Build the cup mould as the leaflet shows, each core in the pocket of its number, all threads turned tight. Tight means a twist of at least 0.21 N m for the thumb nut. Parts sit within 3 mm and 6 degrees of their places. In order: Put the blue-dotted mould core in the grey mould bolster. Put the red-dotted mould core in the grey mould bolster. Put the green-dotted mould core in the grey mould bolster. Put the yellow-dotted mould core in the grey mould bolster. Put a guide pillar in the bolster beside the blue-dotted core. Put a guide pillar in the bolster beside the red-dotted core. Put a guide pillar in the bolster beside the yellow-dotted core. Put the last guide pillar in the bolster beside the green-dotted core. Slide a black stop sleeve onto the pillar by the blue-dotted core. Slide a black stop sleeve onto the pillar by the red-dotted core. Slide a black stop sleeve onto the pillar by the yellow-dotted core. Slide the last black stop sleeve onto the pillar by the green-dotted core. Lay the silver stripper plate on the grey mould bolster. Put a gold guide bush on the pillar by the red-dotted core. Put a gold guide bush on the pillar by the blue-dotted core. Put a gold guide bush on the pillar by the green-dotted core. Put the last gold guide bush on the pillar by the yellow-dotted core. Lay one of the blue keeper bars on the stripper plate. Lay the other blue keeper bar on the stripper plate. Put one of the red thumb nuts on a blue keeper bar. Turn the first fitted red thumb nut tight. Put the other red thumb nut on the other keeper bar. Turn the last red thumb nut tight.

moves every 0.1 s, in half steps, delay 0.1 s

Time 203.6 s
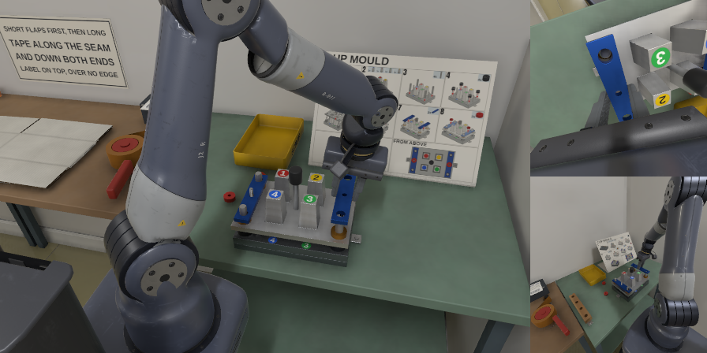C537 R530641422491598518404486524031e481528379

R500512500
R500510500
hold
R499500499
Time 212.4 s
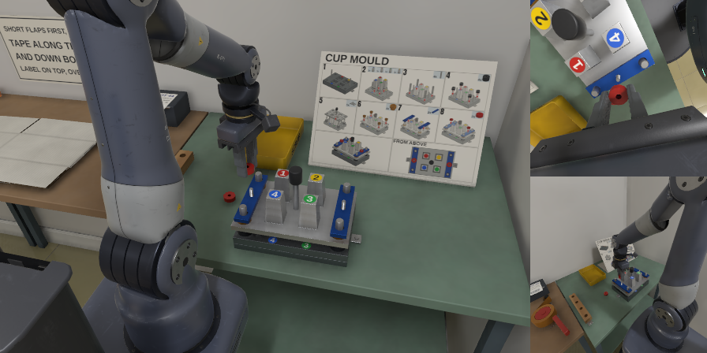C537 R481632434500600500450500414028e455522373

hold
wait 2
R501500501
hold
R501500501
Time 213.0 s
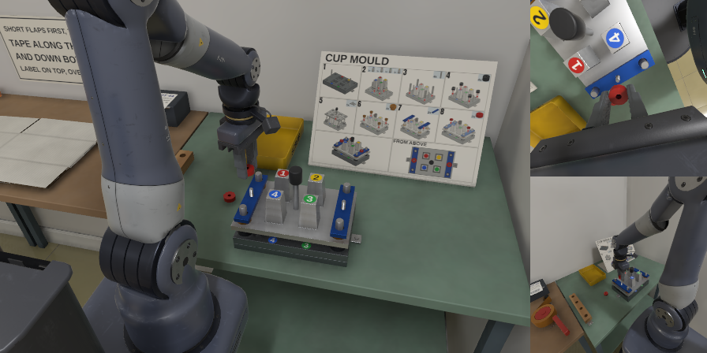C537 R481632434500600501450501413028e455522373

hold
R500500500
hold
R501502499
R503516497
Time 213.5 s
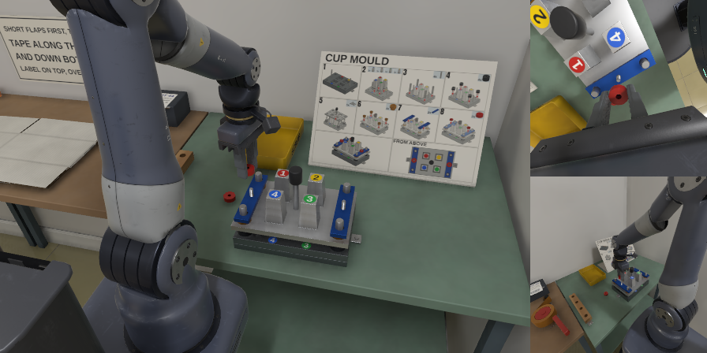C537 R481632435500600501450501413028e455522373

R503532497
R503540497
R504540498
R503530497
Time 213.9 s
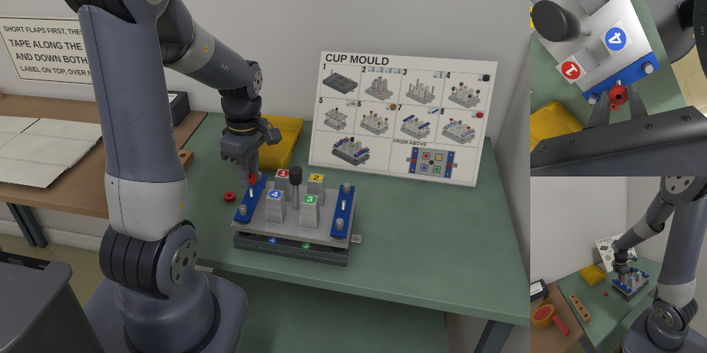C537 R482640434500600501450500413028e458523378

R501518499
R501508499
hold
hold
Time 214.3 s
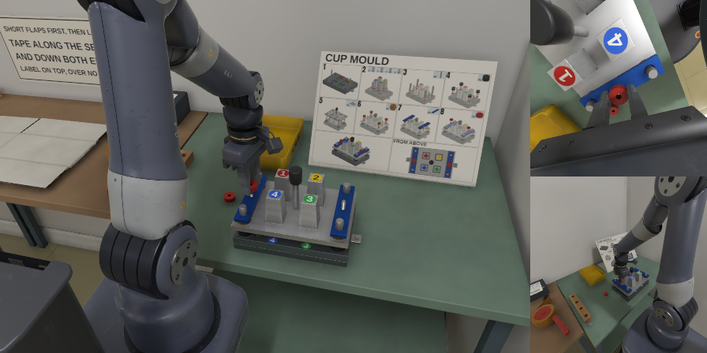C537 R482643434500600501450501413028e459523380

hold
R500506500
R500512500
R499514499
R499510499500508500500
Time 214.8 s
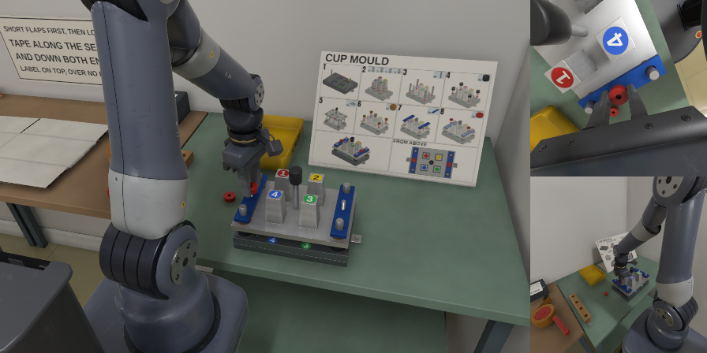C537 R482645434500600501450501413028e459524382

R500506500500544500500
R500502500500582503500
R500502500500602503500
R500502500500608500500
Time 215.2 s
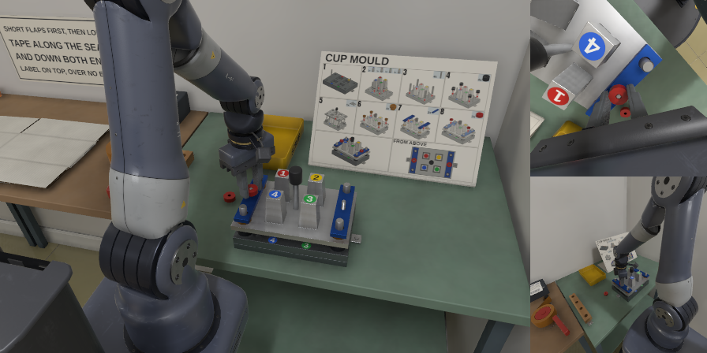C537 R482646434500600501414500449028e460524382

R500502500500606500500
R500502500501606501500
R500502500500606500500
R500502500499608501500
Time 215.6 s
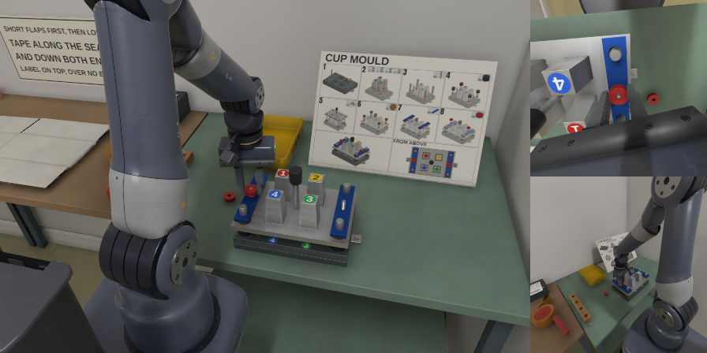C537 R482646434500600500403500524028e460524383

R500502500501608501500
R500502500501608501500
R500502500501606501500
R500502500501606501500
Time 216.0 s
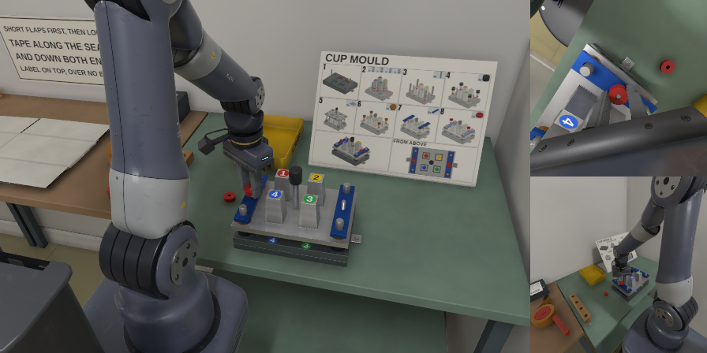C537 R482646434500600500449500586028e460524383

R500500500501606501500
R500500500501608501500
R500500500501608501500
R500500500501604501500
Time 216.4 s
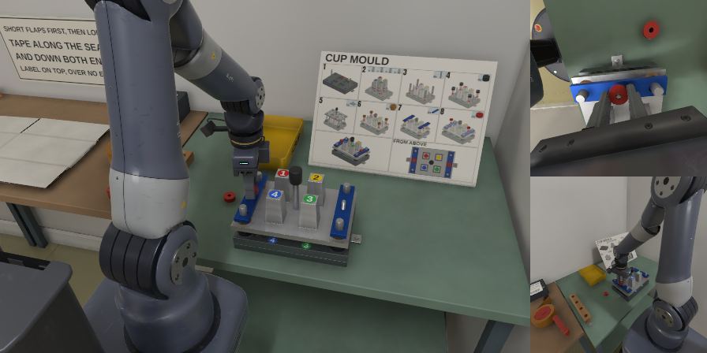C537 R482646434500600500526500597028e460524383

R500500500501606501500
R500500500500606500500
R500500500500606500500
R500500500500606500500
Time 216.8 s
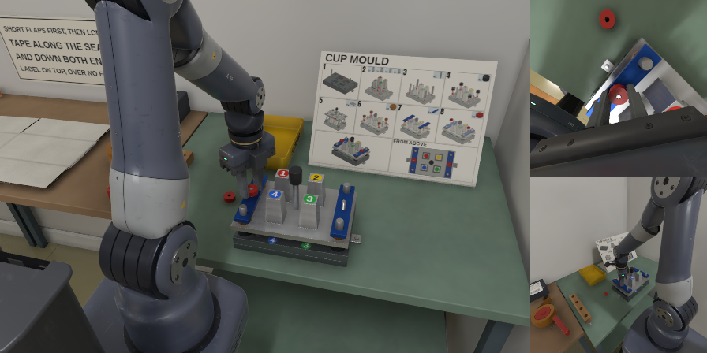C537 R482646434499600500587500549028e460524383

R500500500500606500500
R500500500500598500500
R500500500500562500500
hold
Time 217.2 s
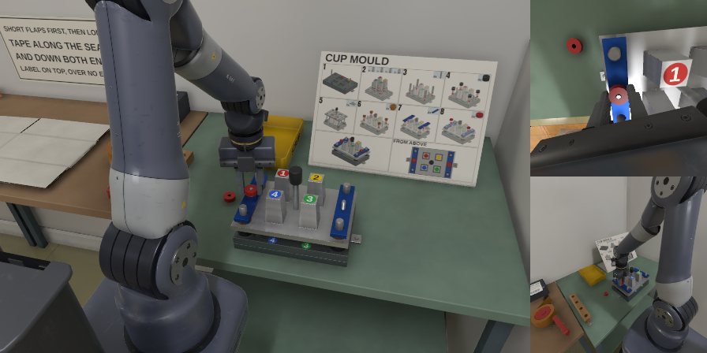C537 R482646434499600501599501486028e460524383

hold
hold
R500500500500500500510
R501500501500492500508
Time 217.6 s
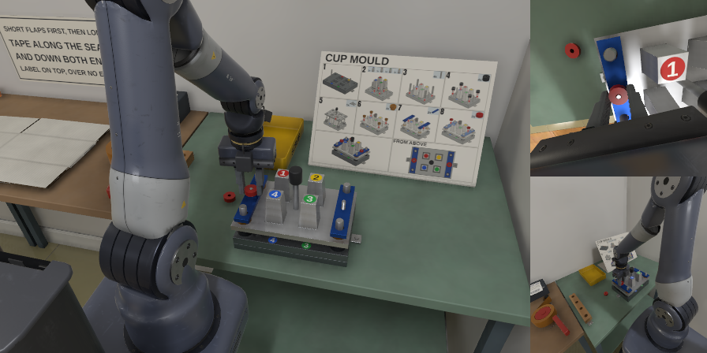C537 R482646434499600501599501485032e460524383

R503500500500454500500
R501500499500412500500
R501500499500392500500
R500500500500388500500
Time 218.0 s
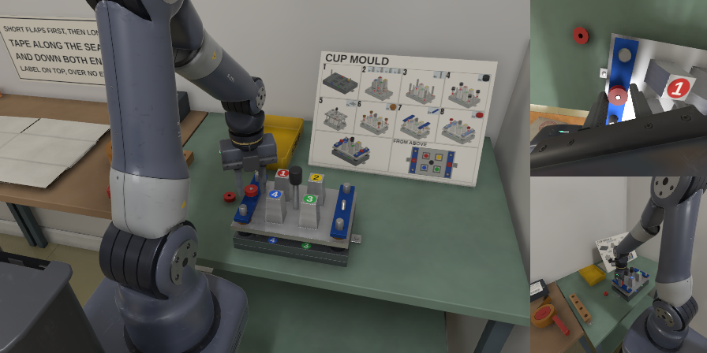C537 R482646434500600500592500539036e460524383

R500500500501388501500
R500500497501388501500
R500498497500386500500
R500498500501384499500
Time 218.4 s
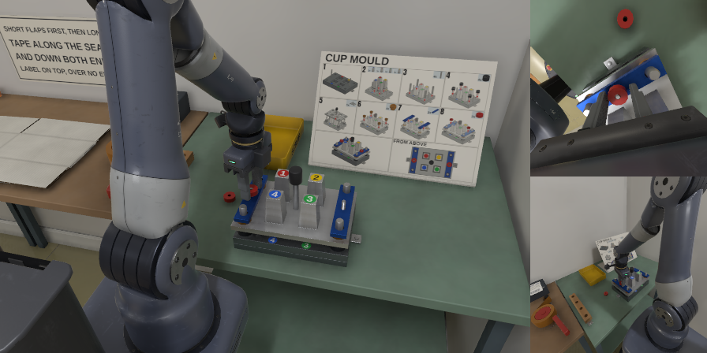C537 R482646434499600500533500594036e460524383

R500500500500386500500
R501500499500388500500
R501500499500388500500
R501500499500386500500
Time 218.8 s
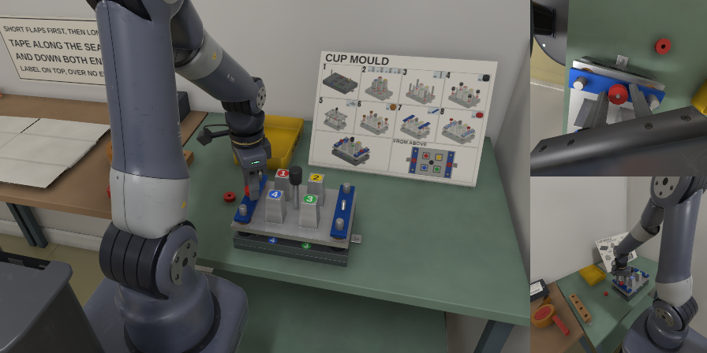C537 R482646434499600500451499587036e460524383

R500500500500386500500
R500498500500388500500
R500498500500388500500
R501500499500388500500
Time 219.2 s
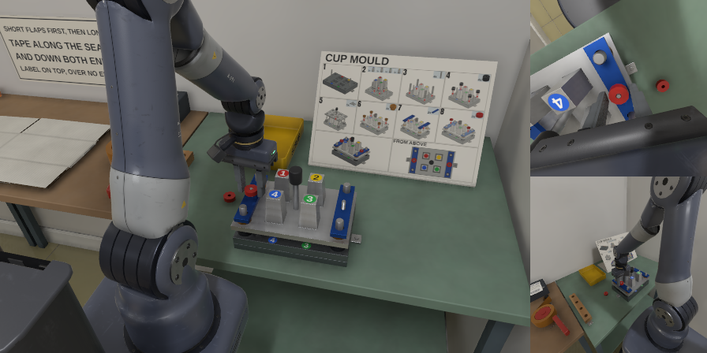C537 R482646434499600500402499521036e460524383

R501500499500386500500
R501500499500386500500
R500500500501386499500
R499500499501388499500
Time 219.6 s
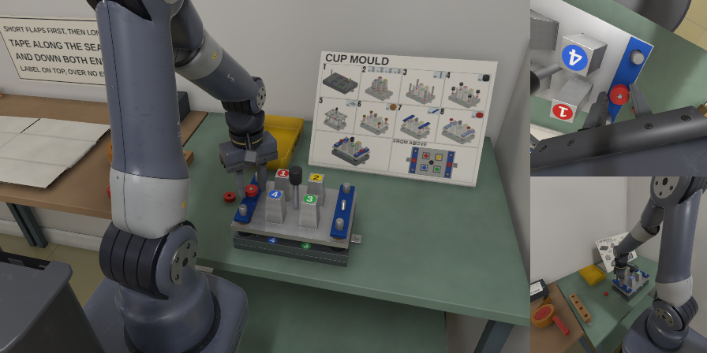C537 R482646434500600500420500440036e460524383

R499498499500388500500
R501498499500388500500
R503500500500386500500
R501500499500386500500
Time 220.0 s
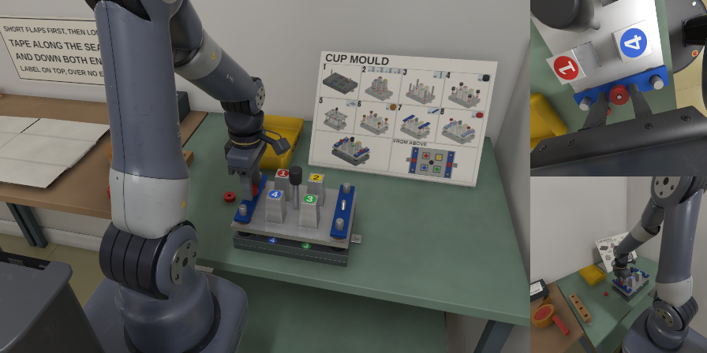C537 R482646434500600501491501400036e460524383

R500500500500386500500
R499500499500394500482
R500500500500434500500
hold
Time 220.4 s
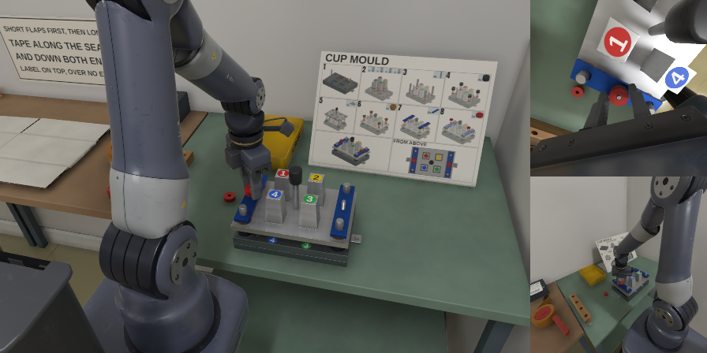C537 R482646434500600500558501418028e460524383

hold
R500500500500508500500
R500500500500546500500
R500500500500590500500
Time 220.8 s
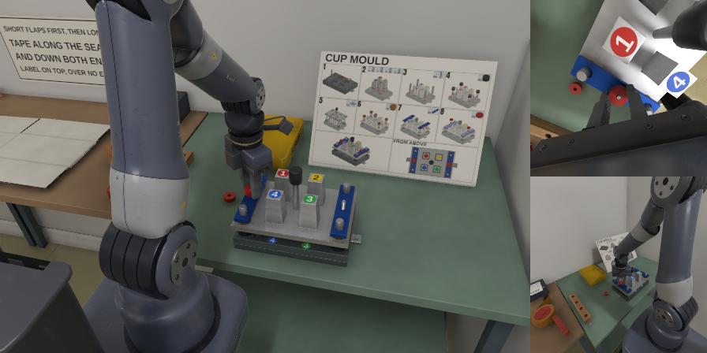C537 R482646434500600500547501412027e460524383

R500500500500610500500
R500500500500614500500
R500500500500614500500
R501500501500614500500
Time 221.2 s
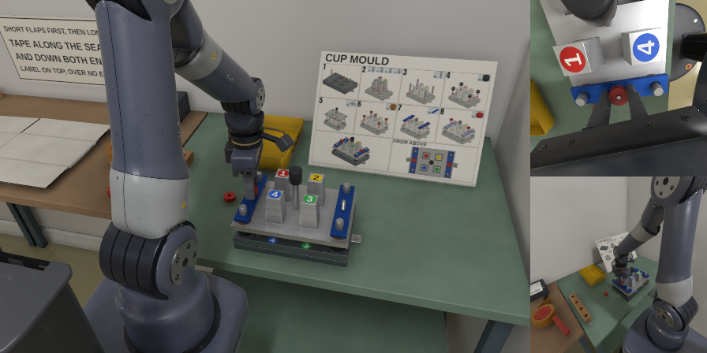C537 R482646434500600500467500406027e460524383

R501500501500614500500
R501500501500614500500
R501500501500616500500
R501500501500612500500
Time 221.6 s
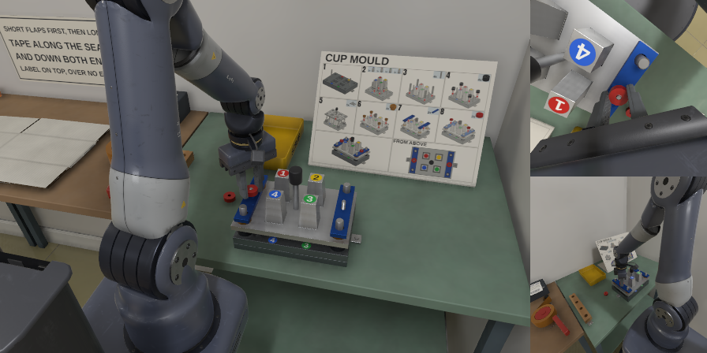C537 R482646434500600500407500462027e460524383

R501500501500614500500
R501500501500614500500
R501500501500614500500
R503500503500612500500
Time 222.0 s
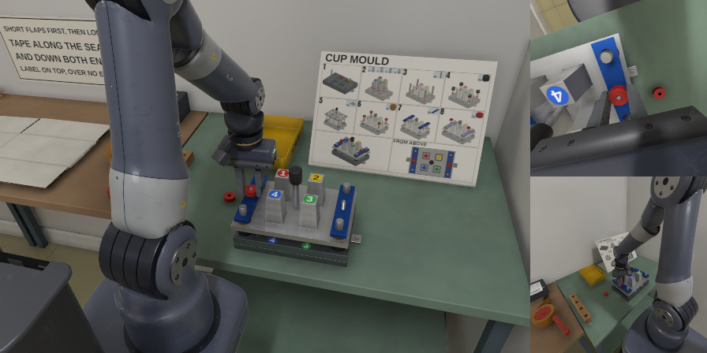C537 R482646434500600500411500545027e460524383

R503500503500612500500
R503500503500614500500
R503500503500614500500
R504500501500614500500
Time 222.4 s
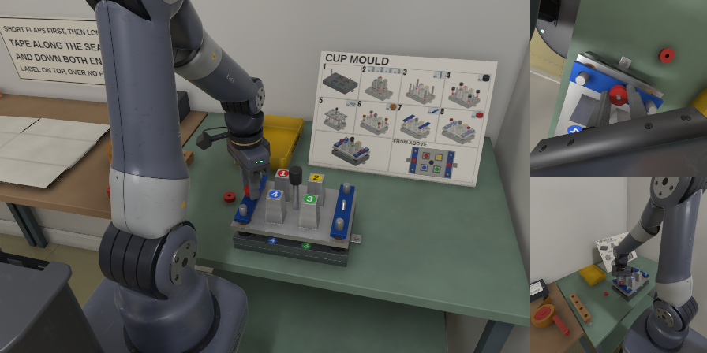C537 R482646434499600500474500596027e460524383

R504500501501614499500
R504500501501614499500
R503498500500612500500
R503498500500614500500
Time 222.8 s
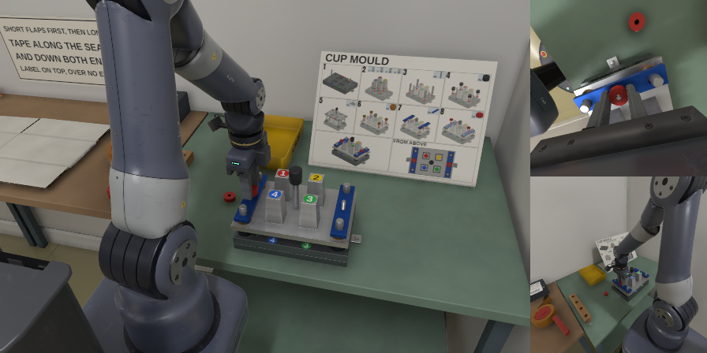C537 R482646434499600500554500584027e460524383

R503498500500614500500
R503498500500614500500
R503498500500614500500
R503498500500606500500
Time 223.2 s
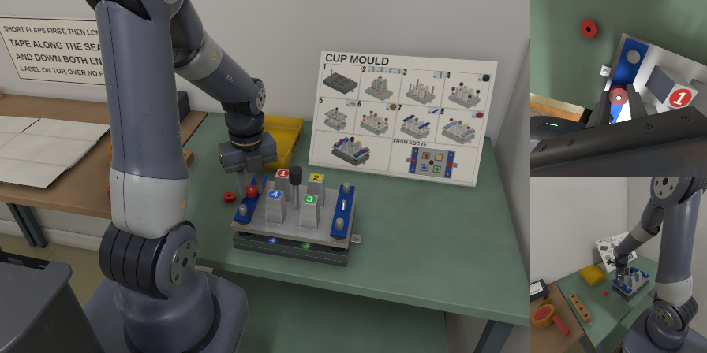C537 R482646434499600501599501514027e460524383

R503498500500566500500
hold
hold
hold
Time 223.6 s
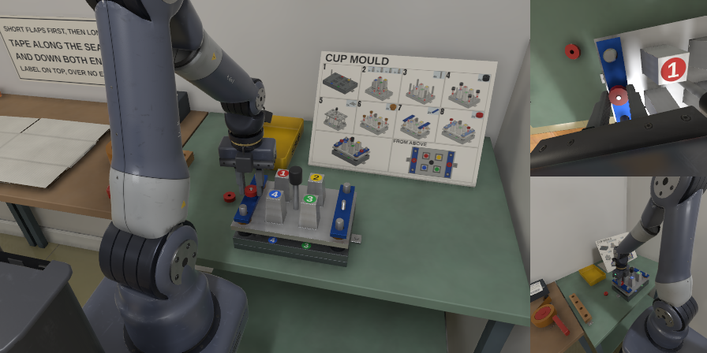C537 R482646434499600501599501484027e460524383

R501498499500500500510
R501498499500500500508
hold
hold
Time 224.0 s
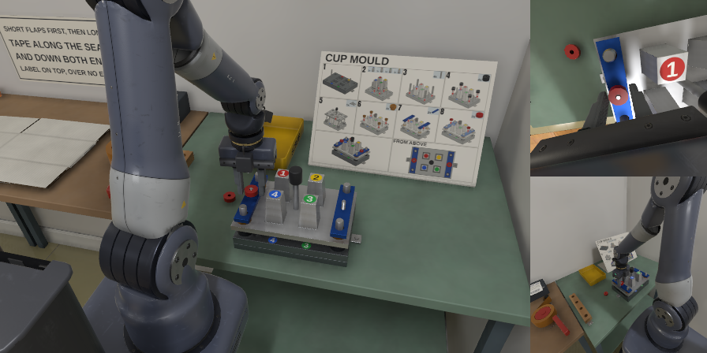C537 R482646434499600501599501484035e460524383

R500500500500474500500
R500500500500428500500
R501500499500396500500
R501500499500388500500
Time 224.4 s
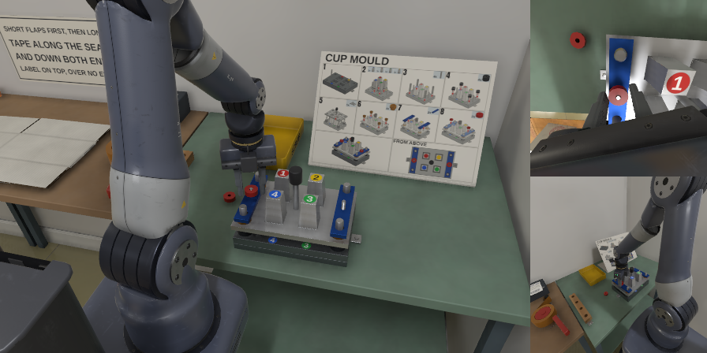C537 R482646434499600501596500529035e460524383

R500500500500388500500
R499500499500388500500
R500500497500388500500
R501498499500386500500
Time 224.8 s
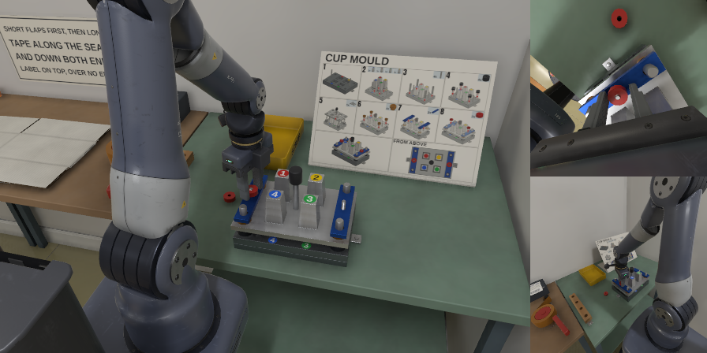C537 R482646434499600500543500590035e460524383

R501498499500386500500
R500500500500386500500
R500500500500388500500
R500500500500388500500
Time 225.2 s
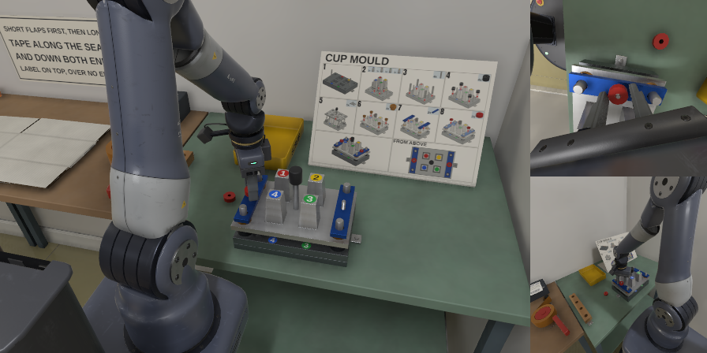C537 R482646434499600500460500592035e460524383

R500500497500386500500
R500500497500386500500
R501498499500388500500
R500498500500388500500
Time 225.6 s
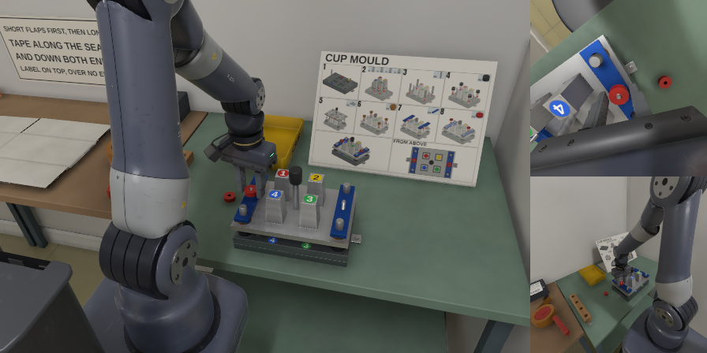C537 R482646434500600500405500531035e460524383

R500500500500388500500
R501500499500388500500
R501500499500386500500
R500500500500388500500
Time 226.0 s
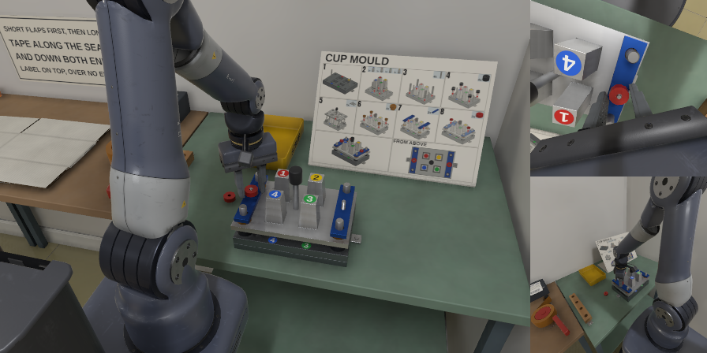C537 R482646434500600500414500449035e460524383

R500500500500388500500
R501498499500388500500
R501498499500386500500
R500500500500386500500
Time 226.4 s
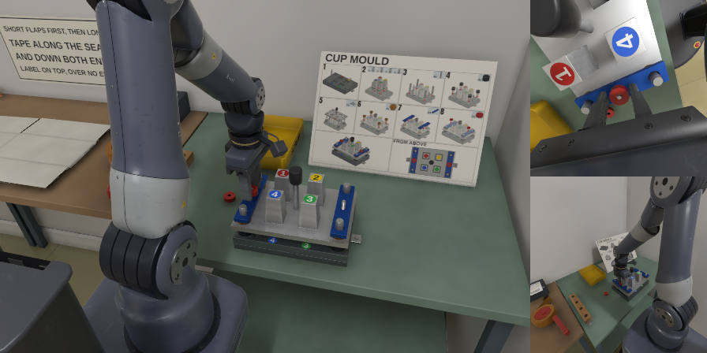C537 R482646434500600500481500402035e460524383

R500500500501388501500
R500500500501386501500
R501500499501412499482
R501500499501456499500
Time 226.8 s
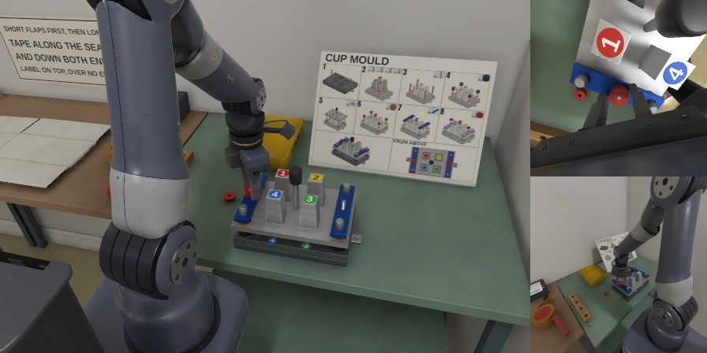C537 R482646434500600501555501417035e460524383

R500500500500514500500
R500500500500570500500
R500500500500604500500
R500500500500614500500
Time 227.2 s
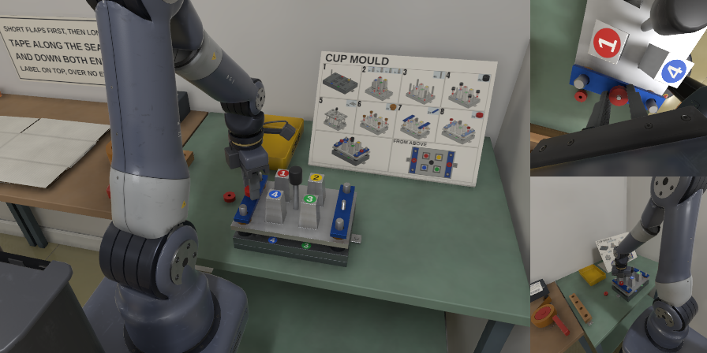C537 R482646434500600501519501402027e460524383

R500500500500614500500
R500500500500612500500
R500500500501614501500
R500500500501614501500
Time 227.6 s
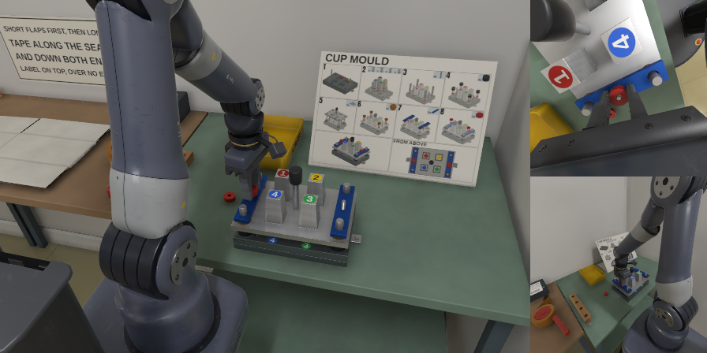C537 R482646434500600501439501421027e460524383

R500500503500614500500
R500500503500612500500
R500500503501614501500
R501500501501614501500
